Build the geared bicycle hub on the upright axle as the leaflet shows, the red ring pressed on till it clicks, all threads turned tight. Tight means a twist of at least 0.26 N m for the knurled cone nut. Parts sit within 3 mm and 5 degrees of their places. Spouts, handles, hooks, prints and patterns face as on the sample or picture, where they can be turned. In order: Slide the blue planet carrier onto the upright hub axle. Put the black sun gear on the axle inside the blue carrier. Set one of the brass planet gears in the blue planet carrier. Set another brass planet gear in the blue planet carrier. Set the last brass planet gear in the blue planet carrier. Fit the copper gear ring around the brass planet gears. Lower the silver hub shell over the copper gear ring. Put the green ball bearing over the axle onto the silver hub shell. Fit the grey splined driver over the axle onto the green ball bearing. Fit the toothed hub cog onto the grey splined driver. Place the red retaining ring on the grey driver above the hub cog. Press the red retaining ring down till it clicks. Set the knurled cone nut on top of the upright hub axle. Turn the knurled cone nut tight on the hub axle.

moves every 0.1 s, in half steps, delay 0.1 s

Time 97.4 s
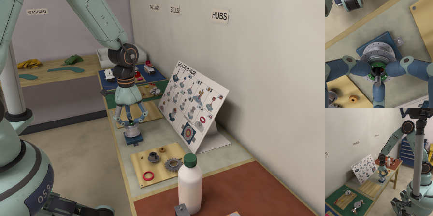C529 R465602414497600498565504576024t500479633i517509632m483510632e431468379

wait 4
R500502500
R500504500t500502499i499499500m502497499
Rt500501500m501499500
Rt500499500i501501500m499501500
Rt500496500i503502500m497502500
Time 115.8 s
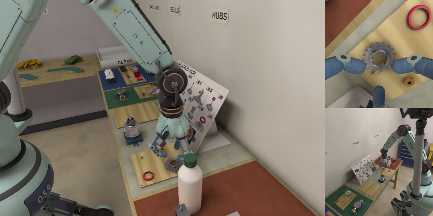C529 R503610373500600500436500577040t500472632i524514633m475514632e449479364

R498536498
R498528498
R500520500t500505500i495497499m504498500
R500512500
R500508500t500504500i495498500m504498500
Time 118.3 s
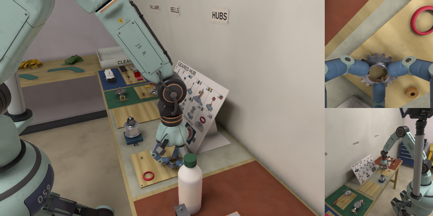C529 R502614373500600500437500577027t500477632i518510631m483510631e451481364

R481458521500498500500
R463450540498496500500
R446448558494494501500
R436450574492492503500
R431454579492490503500
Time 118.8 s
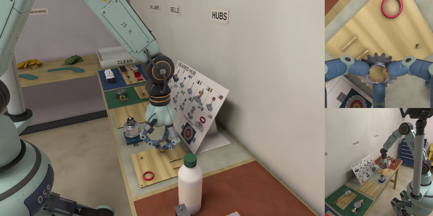C529 R491601385500600496433503574027t500477632i518510631m483510631e438471368

R431460579490490503500
R427464583491490505500
R425470584493490505500
R431478579495492505500
R436488572495494505500
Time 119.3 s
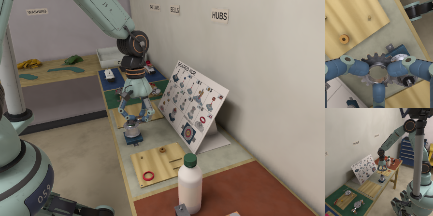C529 R470591408498599487426507567027t500477632i518510631m483510631e427466375

R455504551
R474514530
R490512514i486492491m513494492
hold
hold
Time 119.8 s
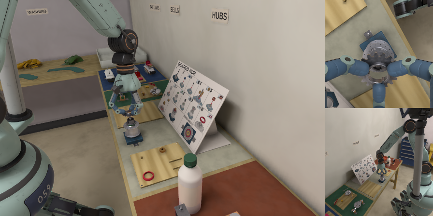C529 R465593414497599486426507567027t500477632i518510632m483510631e427466379

hold
R500510498498500500500
R500520498496500501500
R500522500
R500518500498500500500
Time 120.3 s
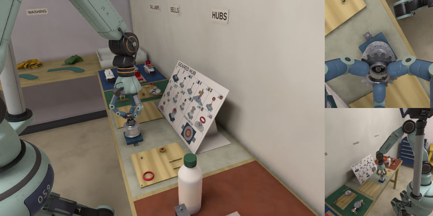C529 R465596414496599485426508567027t500477632i518510632m483511631e429468381

R500512500
R500506500
R500504498
R499502496502500500500
R499502496510500497500
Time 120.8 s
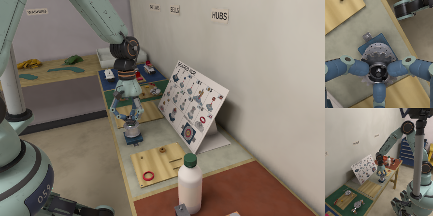C529 R465598414496599485426508567027t500477632i518510632m483511631e430469381

R499502496518500495500
R500504498518500497500
R500506500514500498500
R500506500508500497500
hold
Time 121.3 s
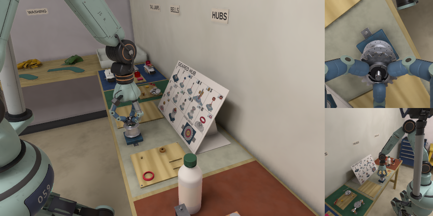C529 R465600414499600498426501567027t500477632i518510632m483511631e429467378

hold
hold
R500506500
R500514500t500507496i489494493m510495494
R500512500t500502499i496498498m504498498
Rt500499500i501500500m499500500
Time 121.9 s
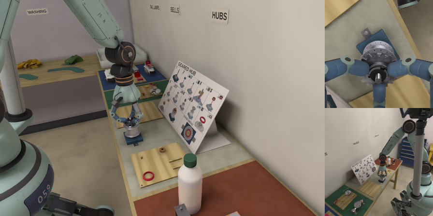C529 R465602414500600498426501567027t500477632i518511632m483511631e430468378

Rt500497500i503502500m497502500
Rt500496500i503502500m497502500
hold
Rt500499500
hold
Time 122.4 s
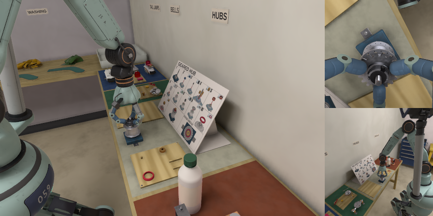C529 R464602414500600498426501567034t500473632i522512632m480513631e430468379

Rm499501500
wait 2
R500480500
R502460498t500497500i503502500m496502501
R504454485
R510460468500498502500t500498501i503502501m496501501
R521480438500492502500
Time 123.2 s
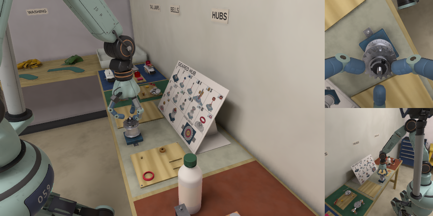C529 R465594411500600498426501567040t500471632i524514632m476514632e424464373

R533502410502490500500
R539522395502488500500
R541532393500486500500
R539540395500486498500
R537548396500486498500
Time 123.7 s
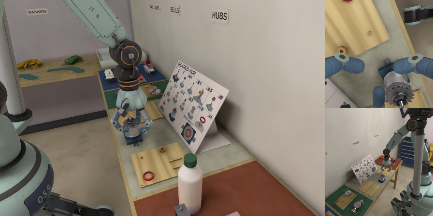C529 R475597386499600500419499558042t500470633i525515633m475514632e429465365

R534550402500488498500
R533552410500490498500
R523544436
R513534462498496500500
R506518485
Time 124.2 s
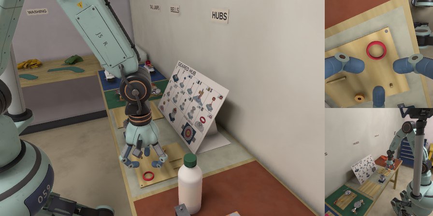C529 R483610364500600501414499551042t500470633i525515633m475514632e440472360

hold
R500500500
hold
R500502500
R500514500
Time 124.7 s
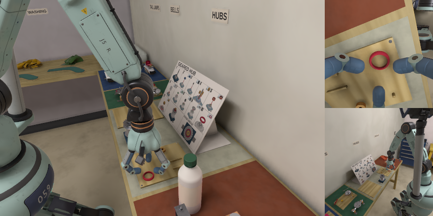C529 R484611363500600500414500551042t500470633i525515633m475514632e441472360

R498526498
R498530498
R498530498
R500524500
R500518500
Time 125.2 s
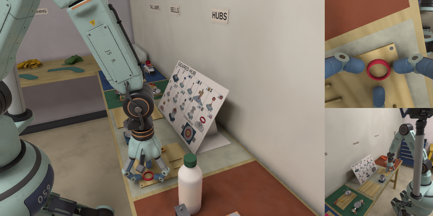C529 R483619363499600500414500551042t500470633i525515633m475514632e447477360

hold
R500506500t500507500i496497500m504498500
hold
hold
R500504500i497498501m503498501
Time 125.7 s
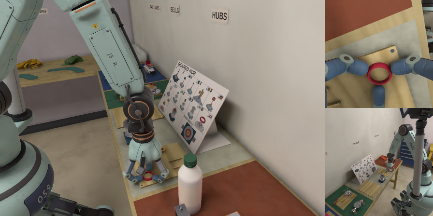C529 R483619363500600500414500550032t500477632i521512632m479513632e447477360

Rt500502501i497498501m503498501
Rt500498500i500500501m500500501
Rt500500499i497499499m502499499
Rt500502498i495497497m505497497
hold
Rt500504499i495497498m506497498
hold
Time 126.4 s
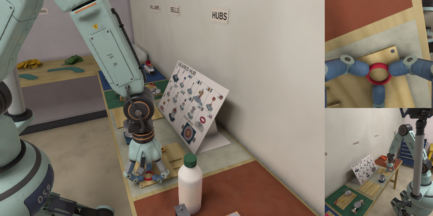C529 R483620363500600500414500551029t500477631i520511631m480511631e447477360

hold
R498490502m505497498
R497474507
R490454526498498498500t500502499i497498499m503498499
R481440549498496498500
R476436572496494499500
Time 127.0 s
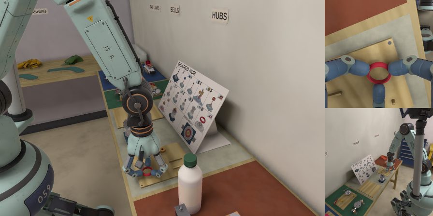C529 R482612367501600499413501550029t500477632i520511632m480511632e439471362

R471436589492490501500
R466438598490488501500
R466444600492488499500
R464450602492488499500m503497498
R465458604492490501500
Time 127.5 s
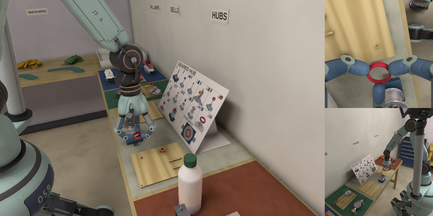C529 R473595391503600491409506541029t500477632i520511632m480511632e425463370

R466472600494492503500
R470490587496494503500
R480510559498496502500
R490520530
R497516510
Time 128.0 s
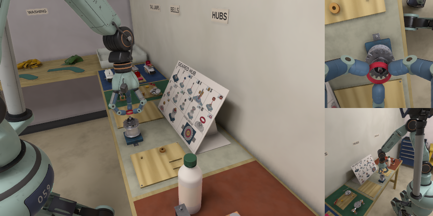C529 R465592413502599486407507535029t500477632i520511632m480511632e425465378

hold
hold
hold
R498510500502500500500
R498520500504500499500
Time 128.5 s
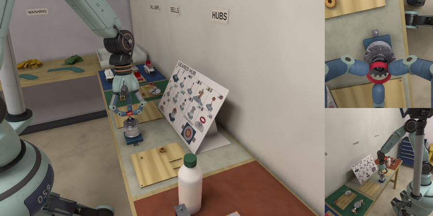C529 R465593413502599487407507535029t500477632i520511632m480511632e426466378

R500524498
R500520498
R500514500
R500508500
R500504498
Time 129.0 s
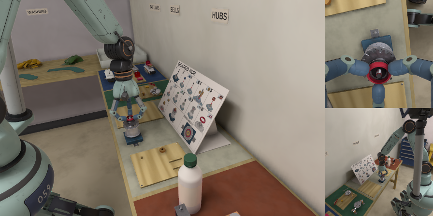C529 R465598413502599488407506535029t500477632i520511632m480511632e428467380

R499502496502500502500
R500502498510500503500
R500504498516500502500t500503499i497497498m504497498
R500504498516500502500t500504499i496497498m505497498
R500506498512498502500
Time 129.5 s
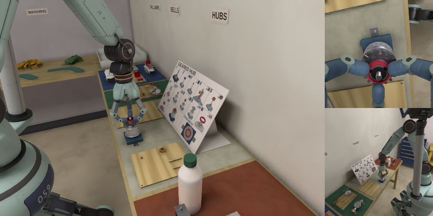C529 R464599413501600498406501535029t500477632i519510632m480510632e428466377

Rt500505498i495496498m506496497
hold
hold
Rt500502499i498498499m503498498
Rt500501500i499500500m501500500
Rt500498500i502501500m498501500
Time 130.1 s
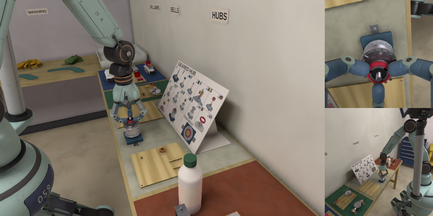C529 R465599413500600500406500535029t500478632i519511631m480511632e428466376

R500504500t500495500i504502500m496502500
hold
hold
Rm499501500
Ri501501501
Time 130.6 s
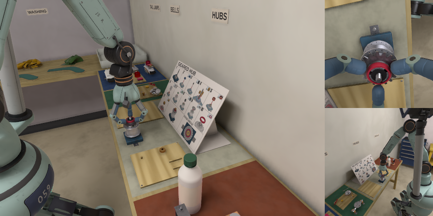C529 R465600413500600500406500535038t500473632i523513632m476513632e428466377

R500498500t500500501m500501500
R500492500t500500501i501501501
R498488500
R498490500
R500494500
hold
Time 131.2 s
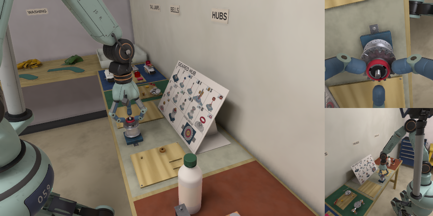C529 R464598413500600500406500535039t500472633i524514633m476514632e427465376

hold
Rt500506500i495497500m505497500
Rt500501500i499499500m501499500
Rt500503498i495497498m504498498
Rt500503500i496498500m504498500
Rt500509500
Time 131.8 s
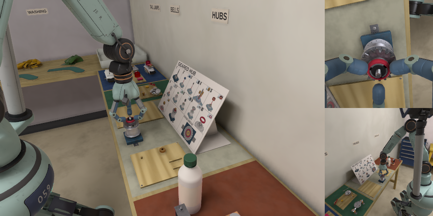C529 R464598413500600500406500535031t500476632i520511632m479512631e427465376

Rt500503501i497498501m503498501
Rt500503500i496498500m504498500
Rt500501500i498499500m502499500
Rt500502498i496498497m504498497
Rt500502500i498499500m502499500
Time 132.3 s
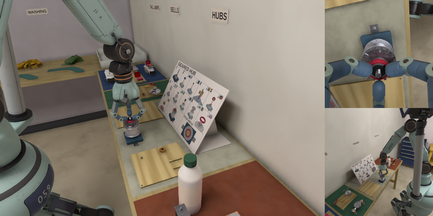C529 R464598413500600500406500535020t500482632i515509632m484509632e427465376

Rt500502499i496498498m503498499
Rt500504498i493496497m506496497
Rt500501500i499499500m501499500
Rt500503499i497498498m504498498
Rt500498502i504502503m497502503
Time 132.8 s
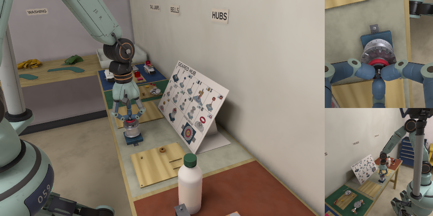C529 R464598413500600500406500535009t500486631i510506630m490506630e427465376

hold
hold
R500504500
R500508500
R500510500
R500512500
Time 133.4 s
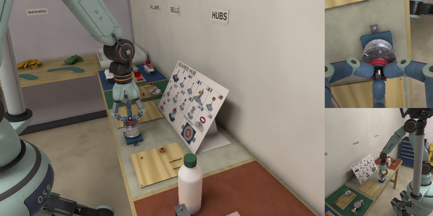C529 R465599413500600501406500535015t500484632i513508632m487508632e427466376

R500514500
R500518500
R500522500
R498526500
R498530500i501500501m500500501
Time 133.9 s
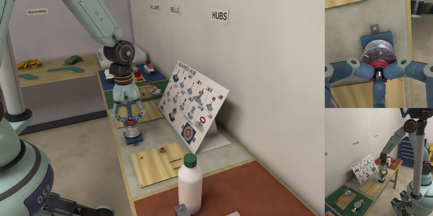C529 R465599413501600501406500535014t500484630i513507630m487508630e428466376

R498532500
R498532500
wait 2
R498520500498500502500t500501502i498499502m502498502
R498510500t500503501i495497500m505497500
R498500500m505497499
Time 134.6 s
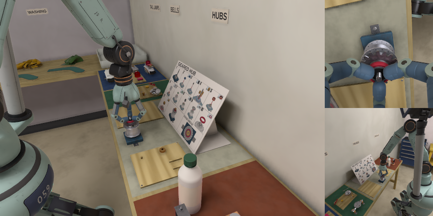C529 R465600413501600501406500535013t500485629i512507629m488507629e428466377

R498494498
R500494498t500497501i502501501m498501501
R500496500t500490502i510506503m490505503
Rt500486503i514508504m486508503
Rt500489502i512507502m488507502
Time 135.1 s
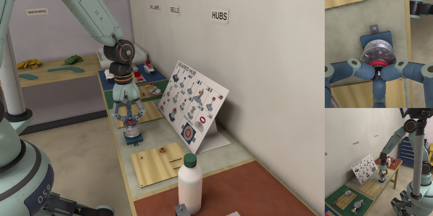C529 R464599413500600500406500535019t500481631i515508631m486508631e427466376

Ri507504501
hold
hold
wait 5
R500502500
R500504500
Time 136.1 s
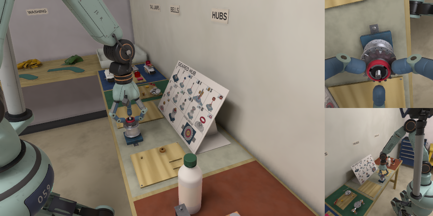C529 R464599413500600500406500535039t500472633i524514632m476514632e427466376

R500508500
R500510500
R500510500
R500508500
hold
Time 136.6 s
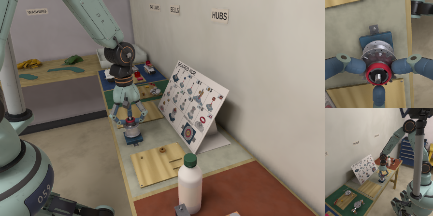C529 R464601413500600500406500535039t500472633i524514632m476514632e429467377

hold
Rt500507500i496498500m504497500
hold
Ri496498500m504498500
Rt500499499i496498500m500500501
Rt500500498i498499499m502499499
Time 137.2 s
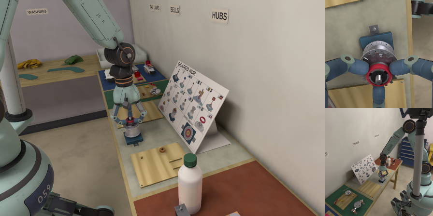C529 R464601413500600500406500535031t500476632i520512632m480512632e429467377

Rt500503497i496498497m505497497
Ri496498497
hold
Rt500503499i497498498m504497498
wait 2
R500496500i496497498m505497497
R500494500
Rm505496497
Rt500504498
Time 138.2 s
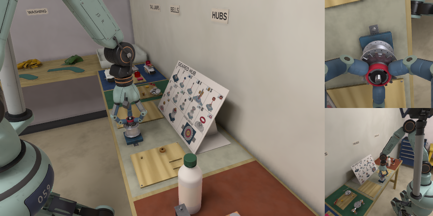C529 R464600413500600500406500535030t500476632i520511632m480511632e429467377

hold
Ri495497497m506496497
Rt500505498i494497497
R500502500
R500504500t500504498i496498497m504497497
Rt500501499i499499499m502499499
Rt500499500i501500500m499500500
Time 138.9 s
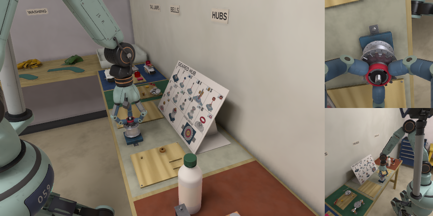C529 R464601413500600500406500535030t500476632i520511632m480511632e429467377

Rt500496500i503501500m497501500
Ri503502500m497501500
hold
Rm499501500
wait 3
R500482500t500501500
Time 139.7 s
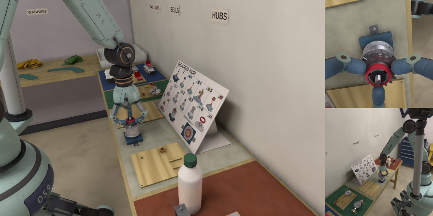C529 R464601413500600500406500535038t500472632i523513632m476513632e429467377

R502462498
R511456490500498500500t500503499i497499499m503499499
R525464480500492500500t500502500i498499500m502499500
R549486463500484500500m502499499
R567512448500478500500t500499501i501501501m499500501
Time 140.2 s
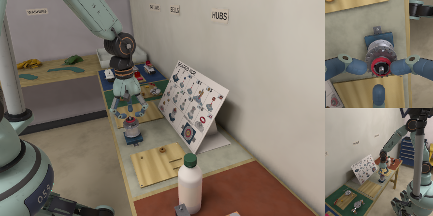C529 R468592410500600500405500531034t500475632i522512632m478512632e425464372

R578536440500472500500t500501499i498499499m502499499
R578550438498468500500t500499500i500500501m499501501
R572558441498472498500t500502499i497498499m503499499
R564558450500478498500t500500501i501500501m500500501
R543548465500486498500
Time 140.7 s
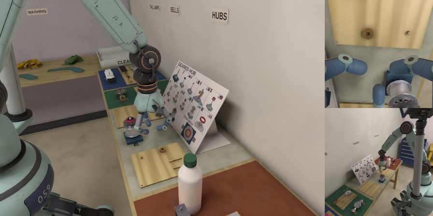C529 R490605393499600501400499504032t500475632i520511632m480512632e441474372

R523534480500492498500i501501501
R509518493
hold
R500502500
hold
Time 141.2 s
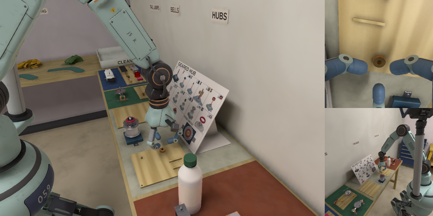C529 R493610391500600501400500500033t500475633i521512633m479512633e445477371

R500502500
R498512500
R498526500
R500534500
R500532500
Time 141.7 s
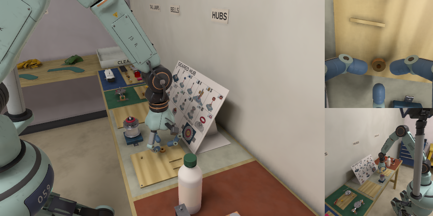C529 R493616391500600500400500500033t500475633i521512633m479512633e448480372

R500526500
R500518500
hold
hold
Rt500506500i496497500m504498500
hold
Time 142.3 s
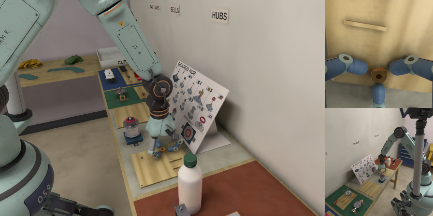C529 R493619391500600500400500501033t500475633i521512633m479512633e451482373

Ri496497500m504498500
Rt500503500i496498500m504497500
Rt500503500i496498500m504497500
Rt500503500i496498500m504497500
Rt500499500i499500500m505498500
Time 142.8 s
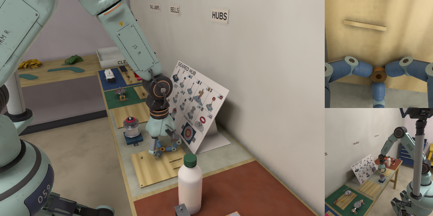C529 R493619391500600500400500501019t500482633i515509633m485508633e451482373

Rt500501498i498499498m502499498
Rt500503497i495497496m504498496
Rt500506497i492496495m506497495
Rt500505498i493496496
hold
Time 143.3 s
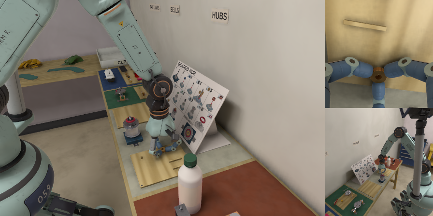C529 R493619391500600500400500501016t500483632i514508632m486508632e451482373

hold
R500488500
R496472503
R484454512500492500500
R467440525498484500500
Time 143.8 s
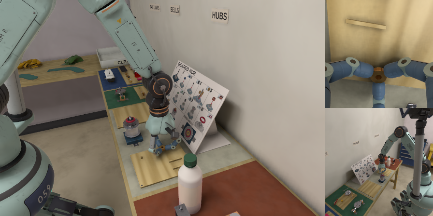C529 R493615391500600501400500500016t500483632i514508632m486508632e447478373

R449432540498472502500
R437430552500462502500
R431434556500458502500
R427442557500458502500
R429454557502462502500
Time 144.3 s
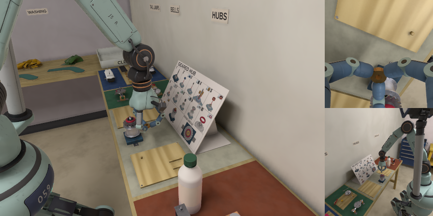C529 R477597404500600500405500469016t500483632i514508632m486508632e429466373

R437468552503472504500
R457490537501484504500
R479508519500494502500
R491512507
hold
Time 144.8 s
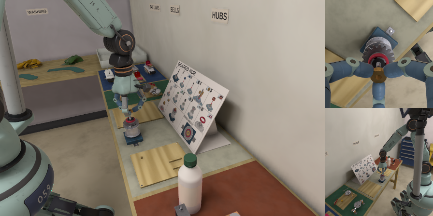C529 R465593413499600500412499453016t500483632i514508632m486508632e424464374

hold
hold
R500508502
R500516502502500500500
R500518500
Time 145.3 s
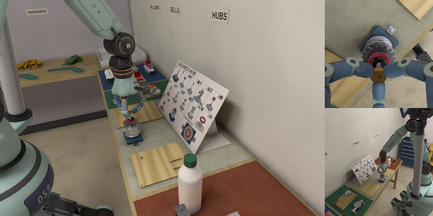C529 R465595414499600501412499453016t500483632i514508632m486508632e425464374

R500516500m505496497
R500514500
R500512500
hold
R500502502
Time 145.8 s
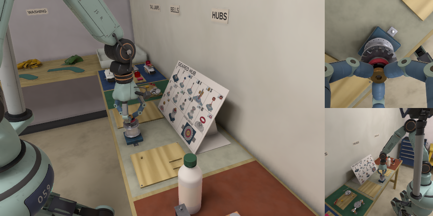C529 R464598413499600501412499453016t500483632i514508632m486507632e427466376

hold
hold
R500502502498550500500t500504497i493496495m506496496
R500502502498598500500t500505497i492495495m507496496
R502502502498618500500
R502500500498618500500
